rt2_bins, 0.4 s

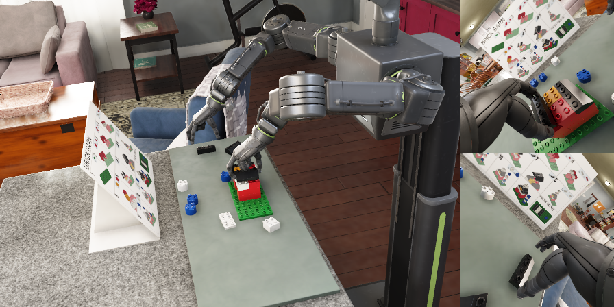R 520 -333 66, 0 0 -100, 100 -1 0, 77, tips 13 -5 105, 20 84 106, 5 84 105, -8 34 55, -18 33 50. L 447 -13 105, 0 0 -100, -100 4 0, 59, tips 13 -4 104, 20 -75 105, 5 -75 105, -8 -36 47, -18 -35 43. Base. Camera 670 1156 853, -13 -86 -50, -97 21 -9

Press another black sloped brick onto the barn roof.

0 128 128 128 128 128 128 13 128 128 128 128 128 128 128 128 128 128 128 128 128 128 128 128 128 128 128 128 128 118 128 122 127 128 130 128 128 130 128 128 128 128 128 128 128 128 128 128
